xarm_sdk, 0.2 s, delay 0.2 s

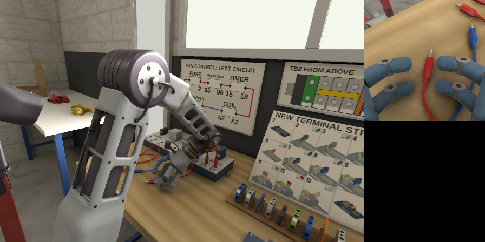R 626 123 819, -60 43 -68, 57 82 1, 29, tips 18 -23 131, 18 23 131, -18 22 131, -18 -23 131. Base. Camera 247 -312 1246, 72 62 -32, 66 -75 5
arm.set_servo_cartesian([626.3, 123.4, 818.8, 179.5, -47.4, 145.3])
arm.set_gripper_position(197)
arm.move_thumb(18.1, -22.6, 130.8)
arm.move_index(18.4, 22.6, 130.7)
arm.move_middle(-18.4, 22.3, 130.8)
arm.move_ring(-18.4, -22.6, 130.5)
base.move(0.0, 0.0, 0.0)

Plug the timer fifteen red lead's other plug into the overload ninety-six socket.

arm.set_servo_cartesian([636.5, 116.5, 827.8, 179.7, -47.3, 145.3])
arm.set_gripper_position(199)
arm.move_thumb(18.1, -22.9, 131.5)
arm.move_index(18.4, 22.3, 130.8)
arm.move_middle(-18.4, 22.8, 130.9)
arm.move_ring(-18.4, -22.8, 130.6)
